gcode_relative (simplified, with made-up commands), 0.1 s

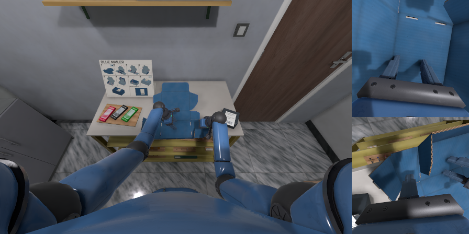R 548 -170 871, 31 26 -92, -5 96 26, 0. L 601 9 820, 1 -43 -90, -100 0 0, 56. Base. Head 0 55. Camera 99 0 1629, 58 0 -82, 0 -100 0

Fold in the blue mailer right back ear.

T1 G91 G1 X22.0 Y-7.9 Z4.5 A1.8 B-0.9 C0.2 S0.0
T2 G91 G1 X0.0 Y0.0 Z0.0 A0.0 B0.0 C0.0 S56.0
